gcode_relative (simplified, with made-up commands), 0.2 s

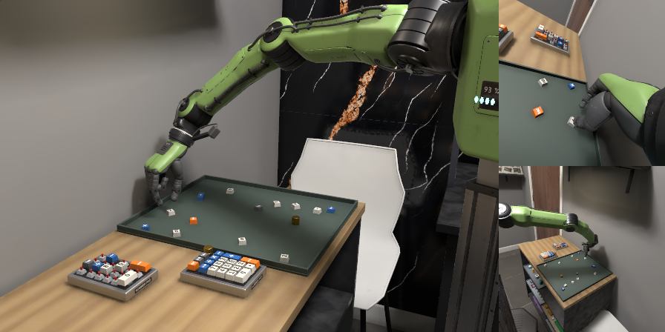R 286 -687 52, -2 3 -100, 100 1 -2, 12, tips 15 28 124, 15 66 126, 7 44 75, -10 40 66. Base. Camera 830 326 500, -59 -75 -31, -79 62 1

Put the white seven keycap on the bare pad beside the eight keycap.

G91 G1 X-7.8 Y-3.2 Z-8.7 A-0.4 B-0.2 C-2.3 S12.4
